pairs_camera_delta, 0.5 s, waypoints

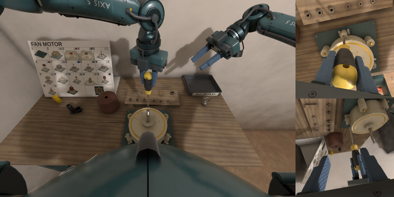R 206 -144 441, -72 59 36, 26 72 -65, 52. L 3 -64 418, 1 66 75, 89 33 -30, 32. Base. Head 0 49. Camera 491, 0 -66 -75

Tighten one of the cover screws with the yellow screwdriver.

R: position x=+0 y=+0 z=+0 | L: position x=-3 y=+6 z=+1 rotation rx=-1.0 ry=+45.5 rz=+52.8 grip=-32 | base forward=+0 left=+0 turn_left=+0.0
